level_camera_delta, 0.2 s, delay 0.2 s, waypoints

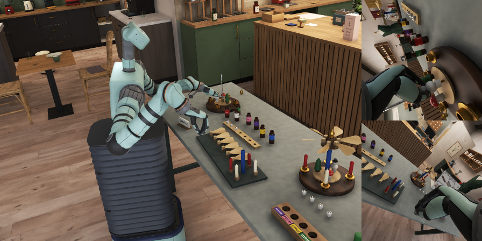R 15 617 1109, 0 100 1, 100 0 2, 0, tips 12 36 104, 18 44 105, 3 41 105. L 151 843 1973, 58 57 58, -71 0 71, 3, tips 14 -29 104, 14 -52 105, 6 -38 52. Base. Camera 928, -4 45 89, 100 10 0

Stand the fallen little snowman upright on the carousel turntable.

R500500501500500500500t500504499i500498499m500499499 L500511500500500500497t501490497i501510497m500500500 B500501500
